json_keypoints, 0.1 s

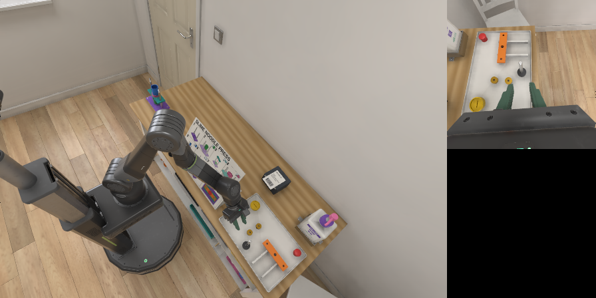R 383 -462 939, 2 -54 -84, -100 -5 1, 33. Base. Camera 73 -548 1928, 42 38 -83, 78 -61 11
{"arm": {"points": [380.2, -397.2, 1039.9, 409.0, -461.2, 939.1, 356.6, -463.8, 939.4]}, "base": [0.0, 0.0, 0.000]}

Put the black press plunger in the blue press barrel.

{"arm": {"points": [385.2, -433.2, 1020.6, 412.4, -501.1, 921.9, 359.9, -501.8, 921.9]}, "base": [0.2, 0.2, 0.000]}
